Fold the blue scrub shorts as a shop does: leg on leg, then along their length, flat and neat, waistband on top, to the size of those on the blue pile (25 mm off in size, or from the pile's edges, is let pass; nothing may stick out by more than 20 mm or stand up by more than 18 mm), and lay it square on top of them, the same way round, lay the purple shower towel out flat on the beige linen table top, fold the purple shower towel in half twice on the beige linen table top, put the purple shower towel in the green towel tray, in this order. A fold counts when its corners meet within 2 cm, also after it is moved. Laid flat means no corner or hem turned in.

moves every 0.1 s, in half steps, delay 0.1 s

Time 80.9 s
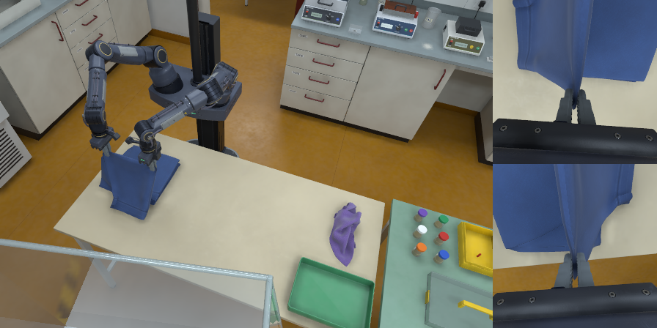C550 R354809515499600497466496406007e347724592 L409808496499600497535504594007e473730540

R515512542495500502500 L514512540496500502500
R515514537 L513512538495500502500
R512514536495500502500 L512514536495500502500
R512516536492500501500 L513516534493500503500
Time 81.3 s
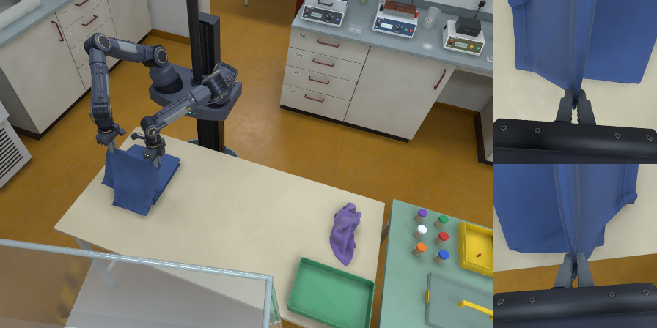C550 R357811523497600493466493406007e346719597 L411811503497600493535508594007e478725542

R513518534490500502500 L513518534491500504500
R512518532489500505500 L512518532489500505500
R511518530489500505500 L510520531489500505500
R511522528488500503500 L509522529489500505500
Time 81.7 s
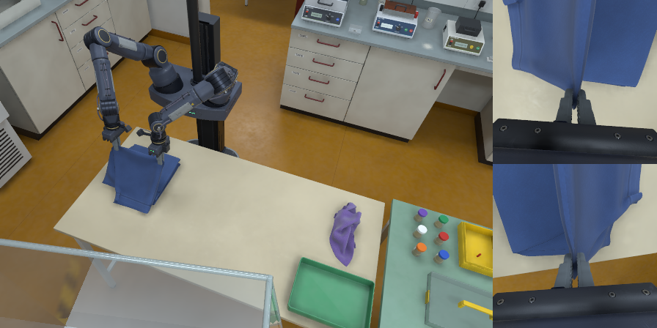C550 R360816530494599485466484407007e346714602 L414816510494599486534516593007e482720545

R509524524488500503500 L510524526488500503500
R509524524489500505500 L509522524490500502500
R506518519491500504500 L506518519493500503500e498500501
R504510514 L506512513495500502500
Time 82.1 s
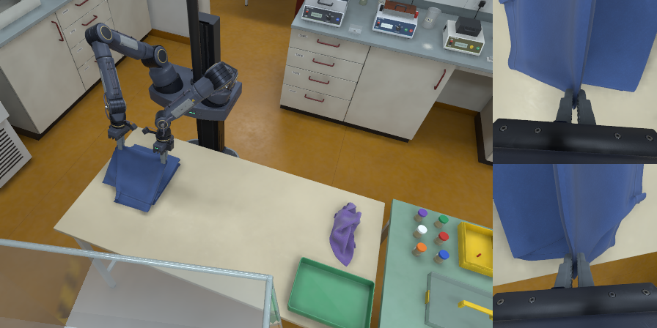C550 R361821536491597477467475409007e348711604 L416821516491597477533524591007e481717547

R503504507498500501500
hold
L501498502
hold
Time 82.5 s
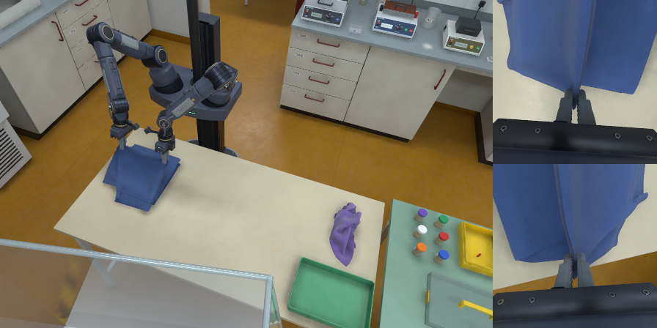C550 R362823537490596475467473410007e349710603 L416823517490596475533527591007e481717547

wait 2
R500500500 L503498501
L502498499
L502498499498500501500
hold
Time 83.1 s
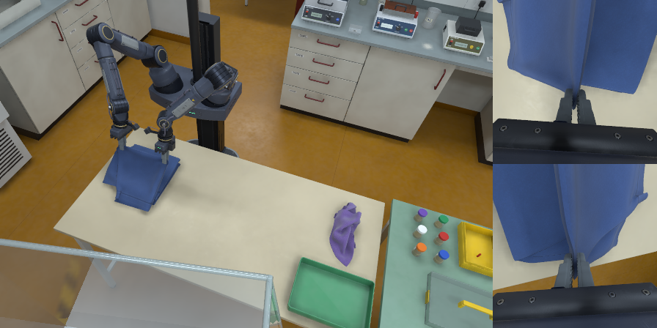C550 R362823537490596475467473410007e349710603 L416823517490596475533527590007e481717547

hold
L501498502
R499498503498500501500 L502500504
R501500506 L502500505
R504502509496500502500 L504502509498500501500
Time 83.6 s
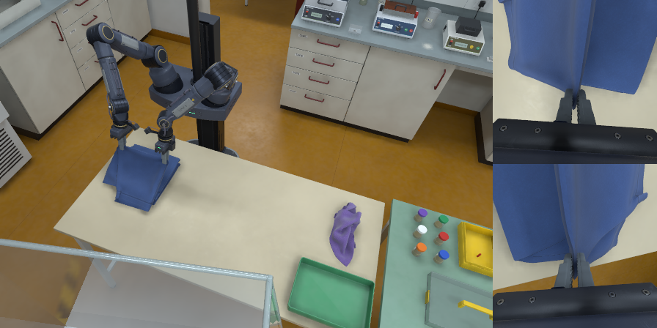C550 R362823537490596474467473410007e349710603 L417823517490596474533527590007e481717547

R503504512495500502500 L506504513495500502500
R505506515494500501500 L505506515492500501500
R505508515494500501500 L505506515494500501500
R505508515493500503500 L506506517495500502500
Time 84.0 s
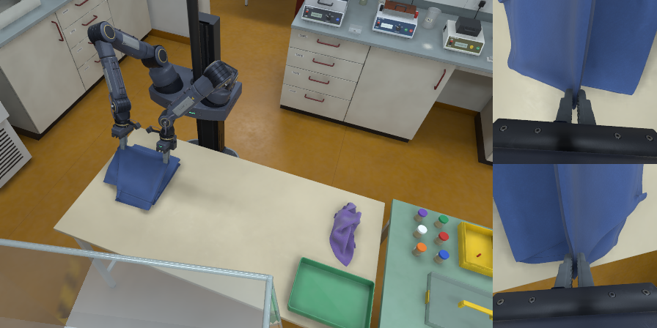C550 R363824539490595471467469411007e351708603 L417825519489595471533531589007e480715548

R507506516493500503500 L507508516495500502500
R507506516493500503500e516494497 L507508516495500502500
R505506515495500502500e515496495 L506506517495500502500
R505508515495500502500e521494493 L506506517492500501500
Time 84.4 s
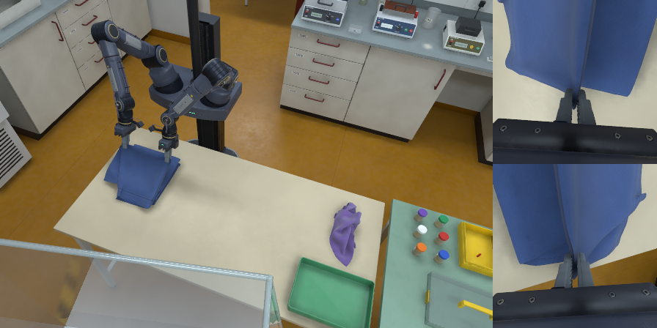C550 R364826542488593466468464412007e356706603 L419827522488594467532535588007e478714550

R506506517493500503500e521494493 L506506517492500501500
R505506515e515498493 L505506515
R505504511496500500500e505500496 L505504511496500502500
R503502507 L502502505
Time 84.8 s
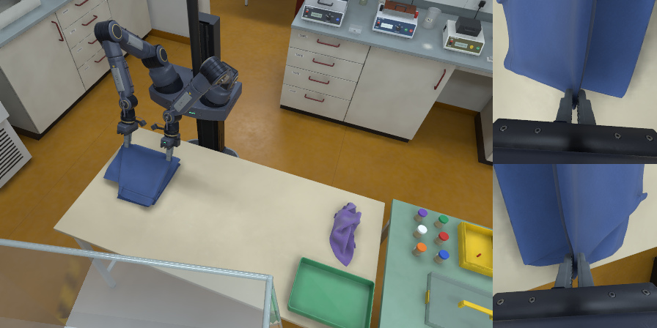C550 R365828545486592463469460414007e360705601 L419828525487592463532539586007e476713551

hold
hold
hold
hold
R502500504498500501500 L502498505498500501500
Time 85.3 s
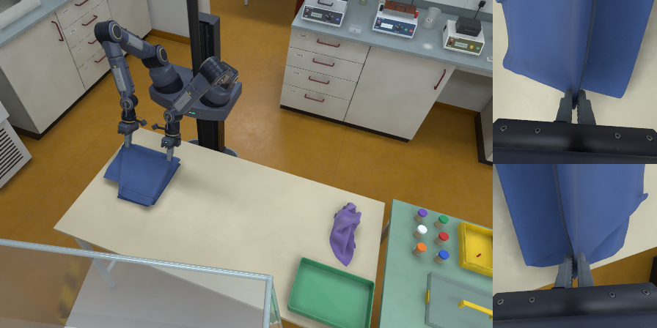C550 R365829546486591461468459414007e360705601 L420829526486592462532540586007e476713551

R502502510496500502500 L504500509496500502500
R503504516495500502500 L507504515494500501500
R506506519493500503500 L506506519492500501500
R505510522491500504500 L507508521491500504500
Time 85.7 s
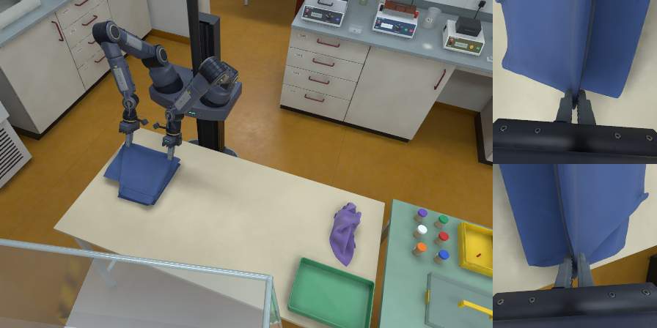C550 R366830548485590459469456416007e357706602 L421830528486590459531543585007e475713551

R508510523491500504500 L508510523491502504500
R507512521491500504500e481522491 L509512520490500502500
R507512521489500505500 L509512520488500503500
R506512519489500505500 L508512518489500505500
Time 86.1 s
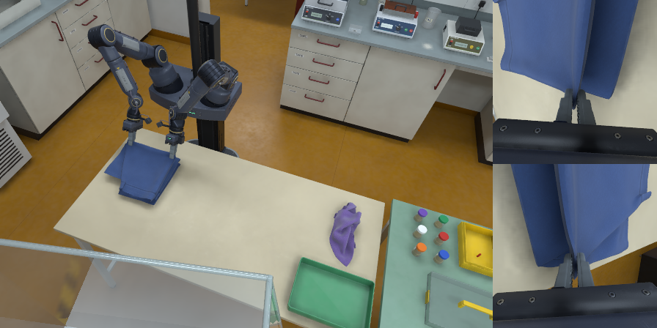C550 R367832552482586452471449419007e351711601 L422832532483586453530550581007e474716549

R506512517488500503500 L507514516489500505500
R505516515490500502500 L507516516488500503500
R505516515489500505500 L506516517488500503500
R505516515489500505500 L507516515488500503500
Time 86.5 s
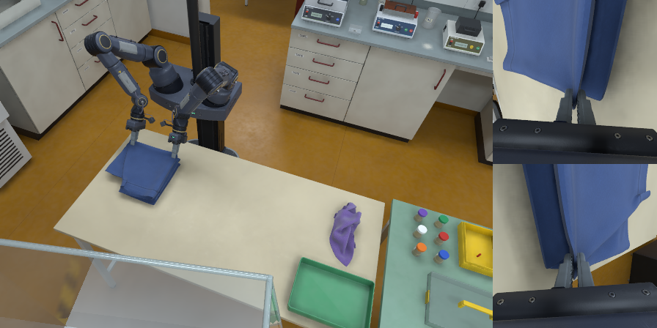C550 R368836555480582446472442423007e346717598 L423836536480581446529558576007e472722545

R507518515488500503500 L506516513489500505500e478534486
R505516511488500503500 L505516511491500504500
R505516511491500504500 L505516511490500502500
R503512507493500503500 L504512509492500501500
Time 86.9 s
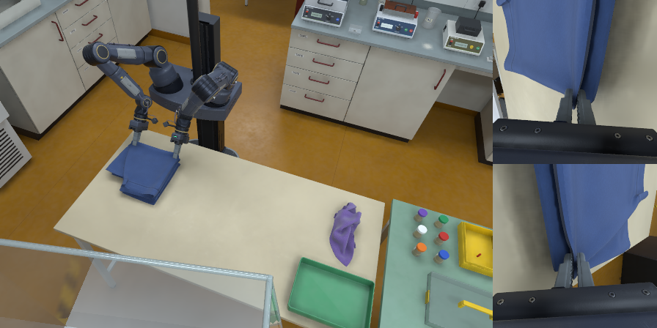C550 R370840558478576439474435429007e343727593 L424840538478576439527565572007e467729542

R502506505 L502506505496500502500
L502504504
R502502504
hold
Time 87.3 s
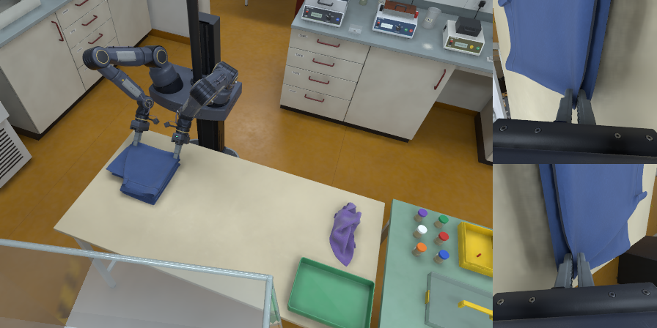C550 R370841558477574437475433430007e342731591 L424841538477574437525567570007e465733540

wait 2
R501500502
R500500500 L502502499
R498500496 L501502497
R498500495 L500500496
R498500495502502499500 L499502494
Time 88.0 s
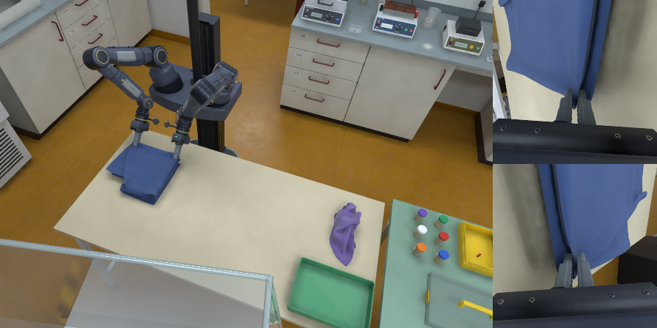C550 R370841558477574437475433430007e342731591 L424841538477574437525567570007e465733540

R498500495 L499502492
R497500493 L499502492
hold
R500502496 L500504496
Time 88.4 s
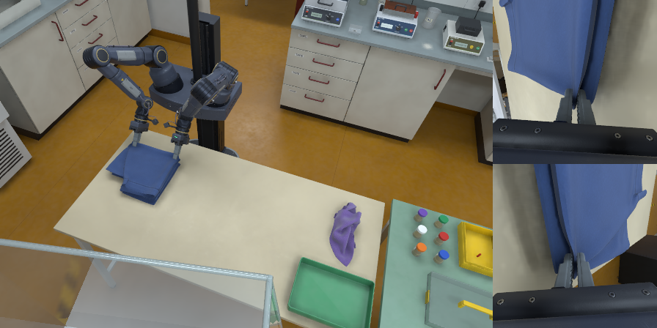C550 R369841557477574437474433430007e342730592 L424841537477574437526567570007e466732541

L500504496
hold
hold
R501500502 L502504499
R502500505 L503502503
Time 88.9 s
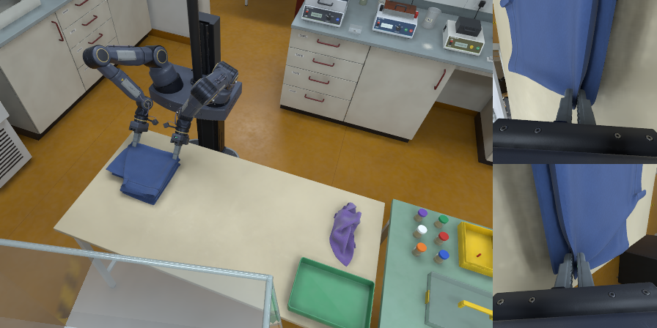C550 R369841557477574437474433430007e342730592 L424840537476574437526567570007e466732541

R502500505 L504502505
R503498507 L504500505
R504496509 L505498506
R504496509 L505498506
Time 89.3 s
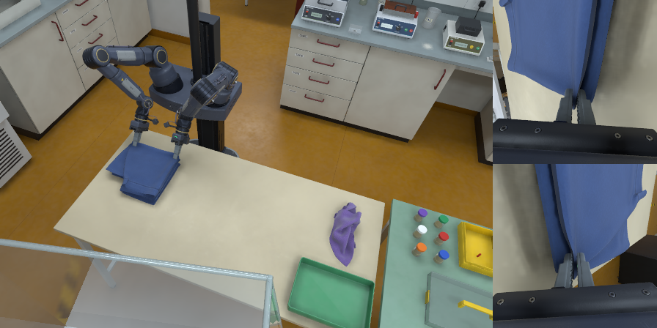C550 R369840558477575437474433430007e342730592 L424840538477574437526567570007e466732540

hold
hold
hold
R502496504501500502519 L502496505499500498519
R502494505 L502494505
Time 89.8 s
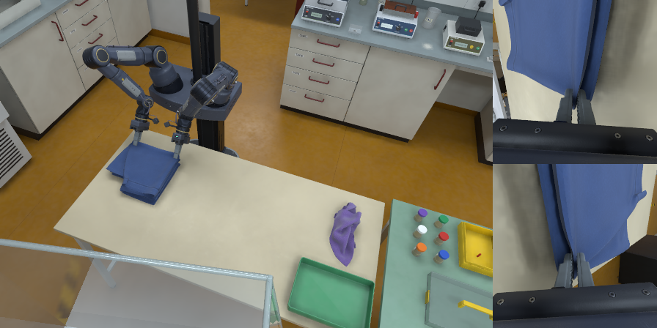C550 R370840559477575438474433430007e342730592 L425840538477574437526567570007e466732541

R502494505498498501500 L502494505
R502494505 L502494505
R502494505 L501492506
R502494504 L501492506
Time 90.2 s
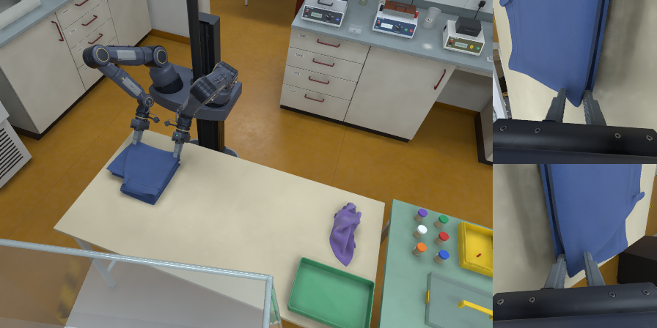C550 R370839560477574437475433430026e342730592 L425839539477574437526567570026e465731541

R501496502
hold
hold
R502496505 L502496504
R504492509502500499500 L503492507502500499500
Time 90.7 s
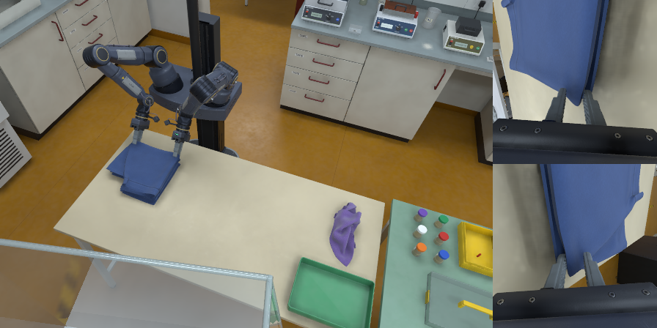C550 R370838560477574437475433430026e342729592 L425838540477574437526567570026e465731541

R507486515505502498500 L505486515504498500500
R509482520507502497500 L507482521506498499500
R510484522507500497500 L508486523508500499500
R510490522508500499500 L508490523510500498500
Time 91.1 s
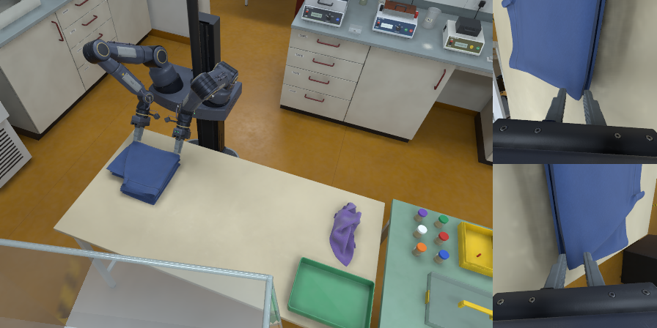C550 R372835563478577440473436428026e343725595 L426835543478577440526564572026e467727543

R508492523512500497500 L509492520511500495500
R507494521514500496500 L509494520513500494500
R507496521514500496500 L507496521515500495500
R507496521513500494500 L507498521514500496500
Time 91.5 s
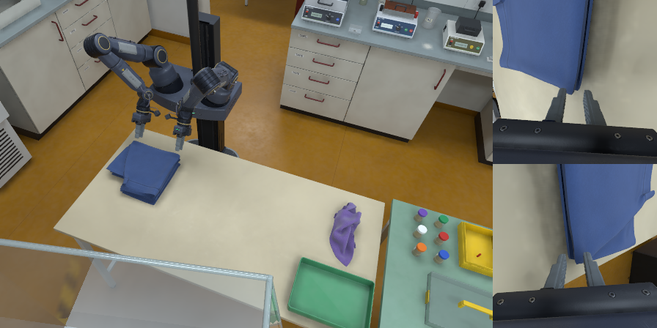C550 R373834567480582447472443422026e345719598 L428834547481583447528556578026e469722545

R507498515511500495500 L505498515510500498500
R504498509507500497500 L502498510505500498500
L502498504504500498500
hold
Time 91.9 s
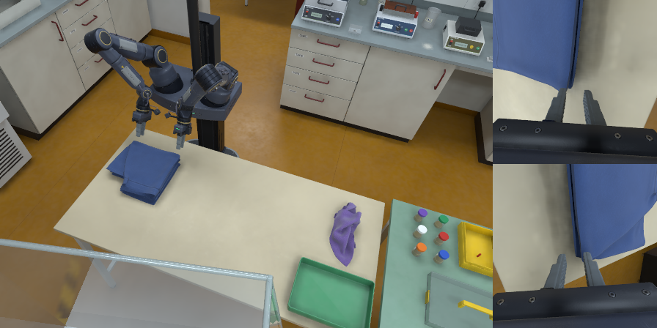C550 R374834570483587453470450419026e346715600 L429834550483586453530550581026e471719547

hold
R503504503502500499474 L499504503502500499474
R505508502504500500500 L497508503504500498500
R508516499508500499500 L493516503507500497500
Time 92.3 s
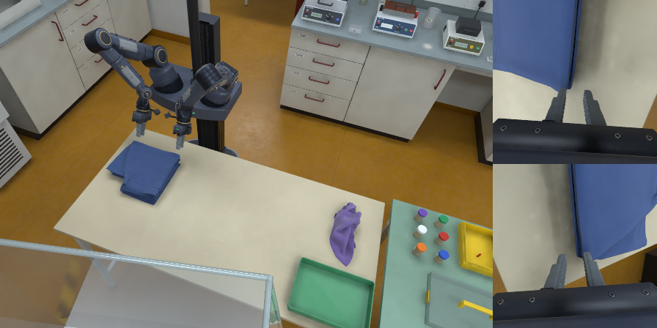C550 R375834570483587454470451418026e346715600 L428835550483587454530549582026e471719547

R510522498514500496500 L489520505512500497500
R510524498515500493500 L489522505514500496500
R508522499513500494500e518502485 L491522504514500496500
R504522498514500496500e519500485 L493522503514500496500
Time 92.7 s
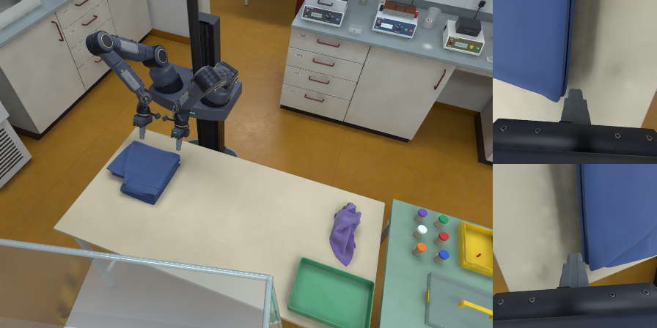C550 R376839569486592463468460414000e348716597 L426839551486592462531540586000e469721546

R502520495514500496500 L494522501514500496500
R500522491514500496500 L495522494514502496500
R497520488513500494500 L495520489513500494500
R497514488509500496500 L497514488509500496500
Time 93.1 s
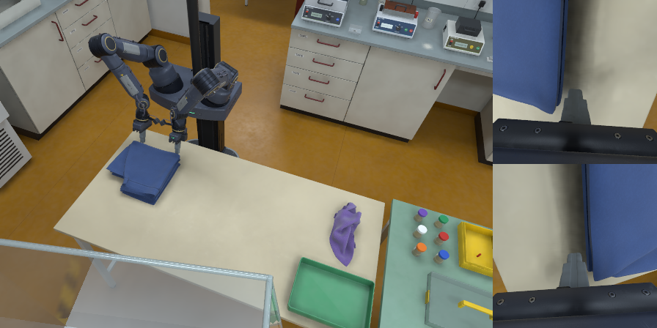C550 R376845568489596472467470410000e352717594 L425844550490595472533530590000e468723545

R497506493505500498500 L497506493506500499500
R499502498 L501502497
L502500499500500500500
hold
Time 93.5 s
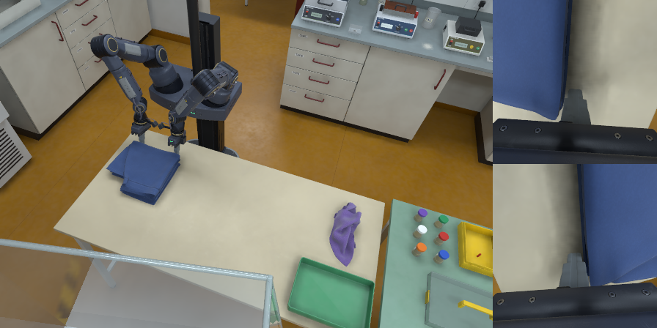C550 R376846566491597476466474409000e355717593 L424846548491597476533526591000e468724544

hold
R502500499 L500498500
R500500496 L498498496
R498498495 L498498495
R498498495 L499500494
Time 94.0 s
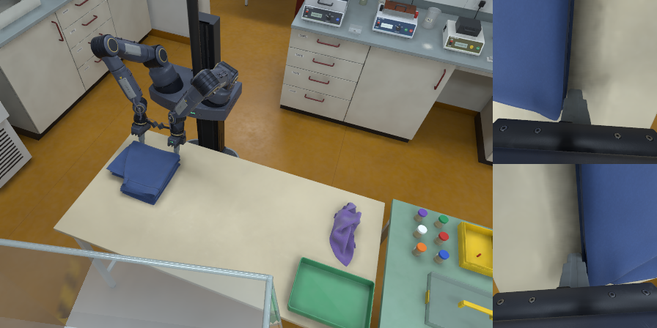C550 R376846565491597476466474409000e355717592 L424846547491597476533526591000e468724544

R498498495 L499500494
R499498492 L497498493
R498498490 L497498493
R499500492 L497498493
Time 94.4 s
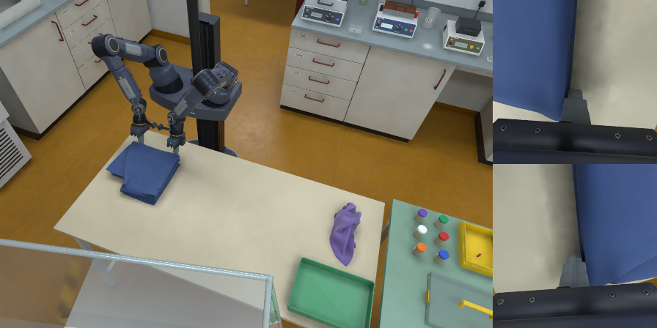C550 R375846564491597476466474409000e356716592 L423846546491597476533526591000e468724544

R497500493 L498500495
R499498492 L497500493
R499498494 L499498494
hold
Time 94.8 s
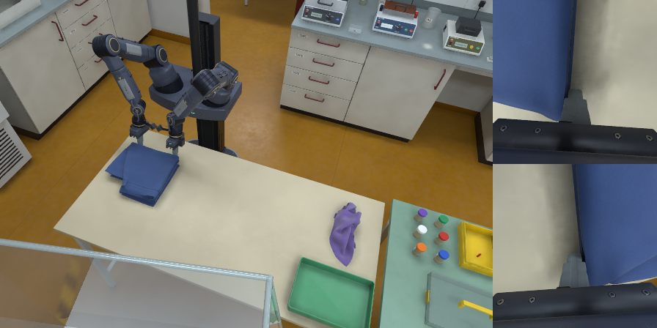C550 R375846562491597476466474409000e357716592 L422846544491597476533526591000e468724544

hold
hold
R501494506498498501516 L501494506499500498516
R502488510 L502488510
R505478515 L507478515
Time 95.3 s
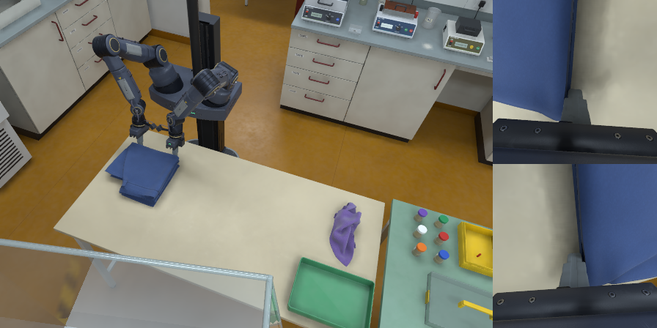C550 R374846562491597476467474409000e357716592 L422845544491597475533526591000e468724545

R506466517 L510468517
R502454510503500501500 L506454508
R498446495 L501446493504502498500
R495442474502500499500e505464540 L499442474
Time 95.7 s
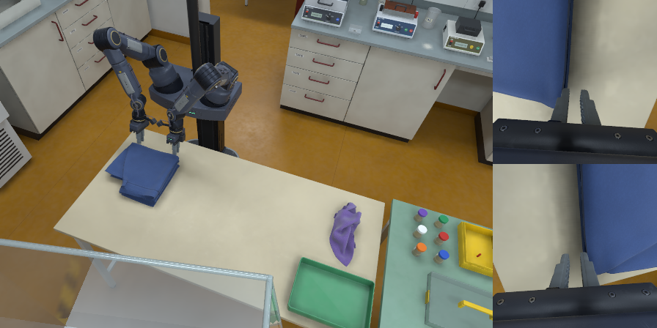C550 R375838564491597476467474409016e360709597 L424838546492597475533526591016e471717548

R488442459504500498500e473482541 L494442459504500498500
R485450452505500498500 L490448450505498498500
R485460448505500498500 L490460443
R485472448505500498500 L490474443504500498500
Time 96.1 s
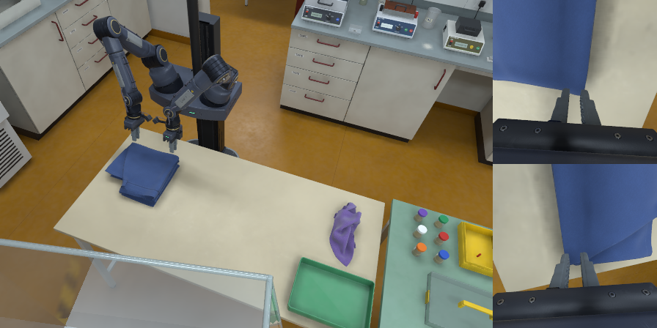C550 R372826556492597478467477408016e357703606 L422826538493597479534522591016e479711551

R486484445504500498500 L490484443504502498500
R485490443504500498500 L487490442504500500500
R484492441504500498500 L483492439504500500500
R483492439504500498500 L483492438
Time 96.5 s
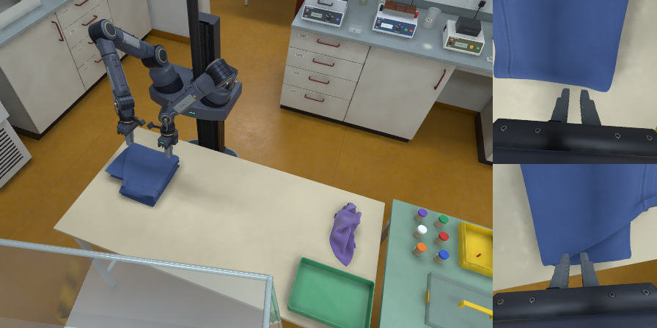C550 R369822543493598482467481408016e351708604 L419822525494598482534519592016e482715549

R482494436 L482494436502500499500
R483494433502500499500 L481494434504500498500
R484496435504500498500 L483496438
R485496443 L486496445502500499500e486538478
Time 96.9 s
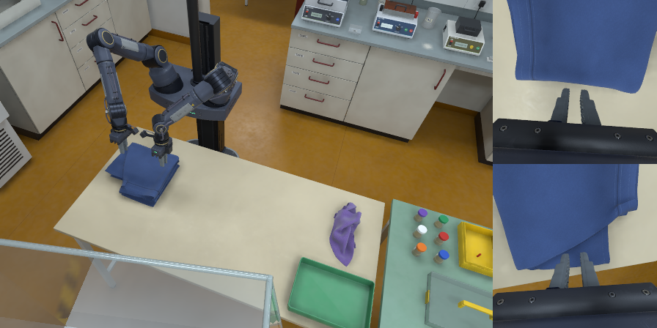C550 R365821529495599485466484407016e349715598 L415821510495599485535516593016e480722544

R488498455 L488498455e487536482
R493498470501500502500 L490498469500500500500
R496498482 L493498484
R499498494500500500500 L497496493
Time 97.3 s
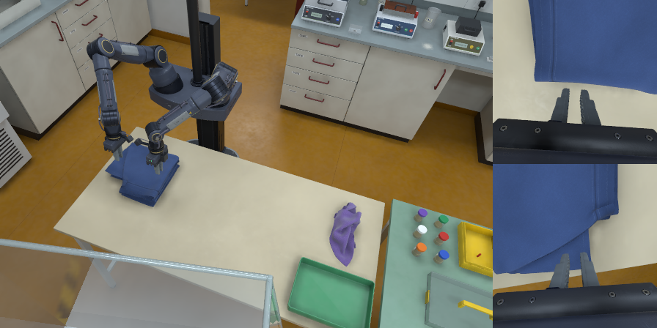C550 R362821518495599487466486407016e350722592 L412821500495599487535514593016e477728540

R500498500
hold
hold
R502498495499500498497 L500500496500500500497
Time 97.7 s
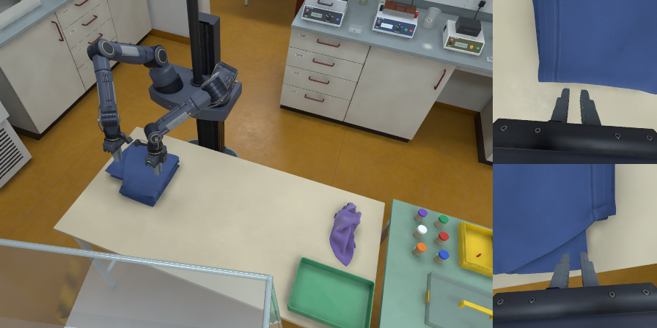C550 R362821517495599487466486407016e350723591 L411821499495599486535514593016e477729540

R507498486498500496500 L499502487
R512502473499500494500 L496506476503500501500
R519506459498500490500 L494508463
R525510449499500487500 L494512452503500501500
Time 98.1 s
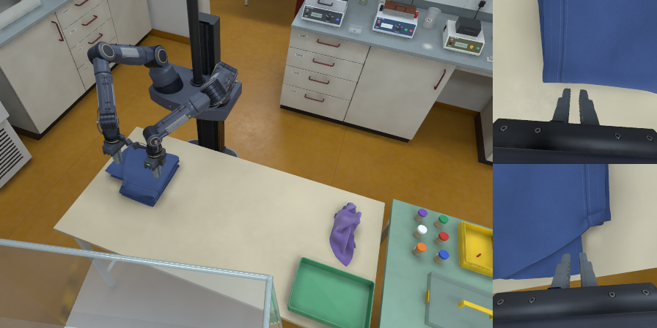C550 R363821513499599486466487407013e350725589 L411822494495599488535513593013e476731539

R528514446498500486500 L492516449503500503500
R529516447497500484500 L491520456503500503500
R527520453497500484500 L492522464503500503500
R528522461497500484500 L495524474503500503500
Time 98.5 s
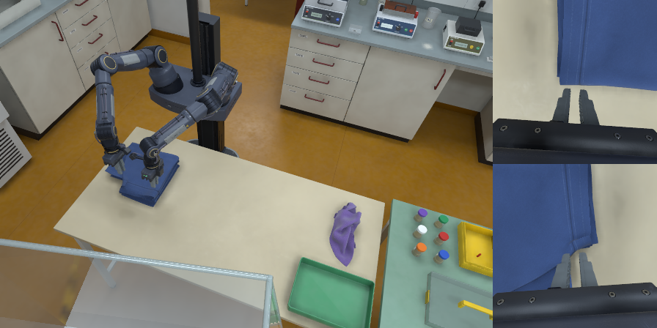C550 R369825500510598485464489407013e352736582 L409826484494599491534511593013e471741536

R531526466497500484500 L497528479503498503500
R531530471498500490500 L499530489503498501500
R530536475498500496500 L498532496
R526536484 L497534499
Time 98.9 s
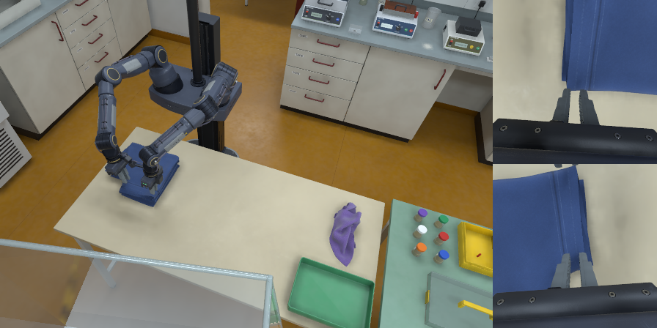C550 R375831493519597484464492407013e355747577 L408833480492600494533508594013e467749535

R518532492 L496534502
R507524497 L495526504
R503518501 L492520506
R501510502 L494512505
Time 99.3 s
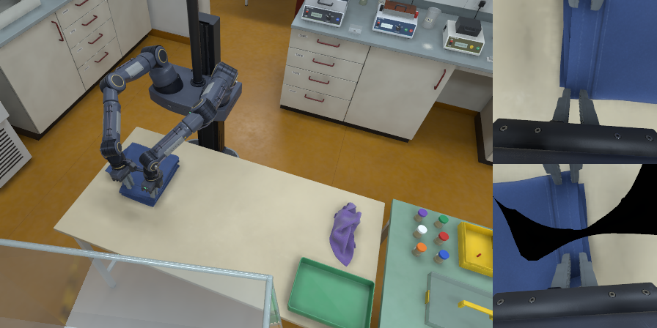C550 R378838490519597484464491407013e359754574 L407840480492600494533509594013e465754534

L497508503
hold
R500500504499500498500
hold
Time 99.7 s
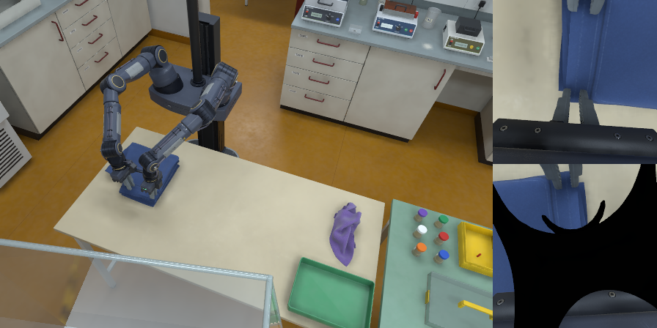C550 R379839490519597483464491407013e359755573 L406841480493600494534509594013e464755534

R501498502
hold
hold
L499502503
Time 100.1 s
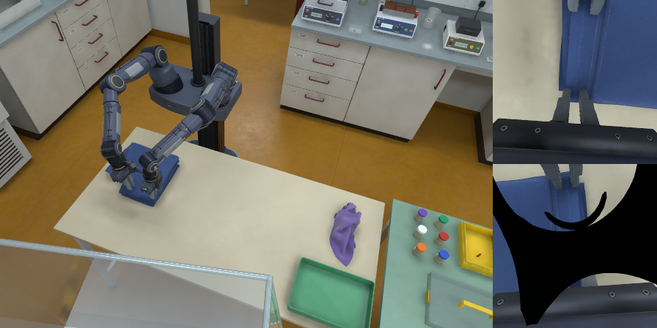C550 R379839490520597483464491407013e358755574 L406841480493600494533509594013e464755534

L499506503
L499508503
L501508502
hold
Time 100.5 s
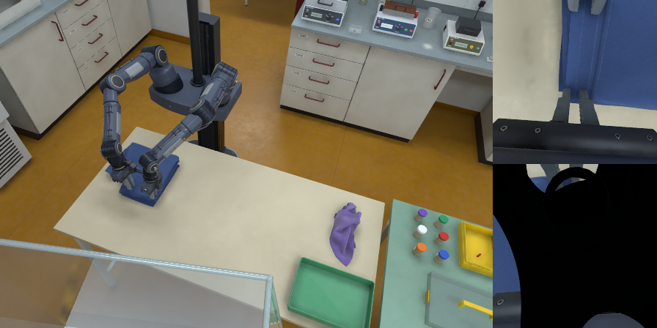C550 R379839490520597483464491407013e358755574 L406842480493600493533509594013e464756534

hold
hold
L499508503
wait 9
R499500503
R497504503
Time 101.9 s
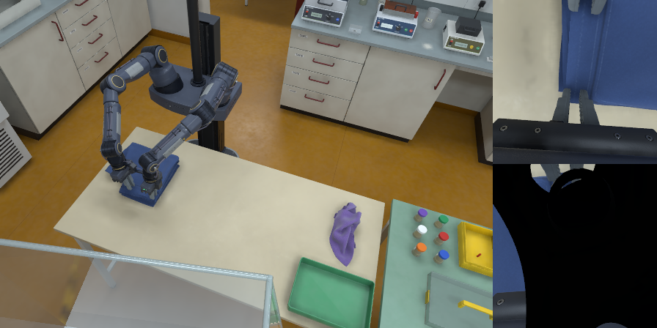C550 R379839490520597483464491407013e359755574 L406842480493600494534508594013e464757534

R496508506501500502500
R496510506
R498508505
R495504504
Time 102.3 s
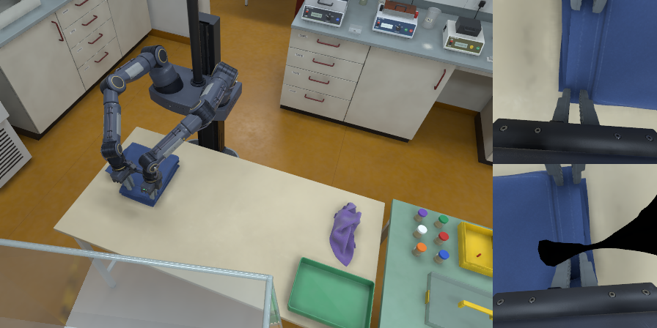C550 R378841491519597484464491407013e358756574 L406842480493600494534508594013e463757534

R493502503501500502500
R491502504
R489502505501500502500
R487502506502500504500
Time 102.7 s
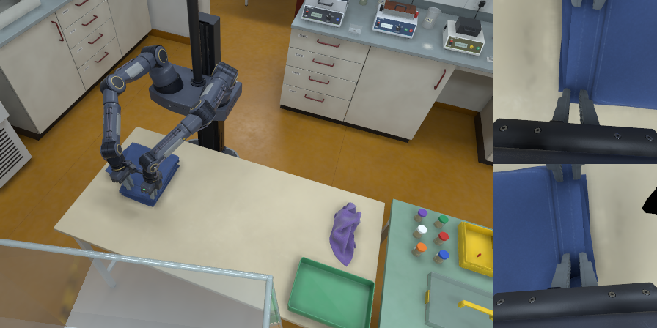C550 R377842491519597484464492407013e358756574 L406842480493600494534508594013e463757534

R487502506
R488502508502500504500
R486502508
R487502506500500504500
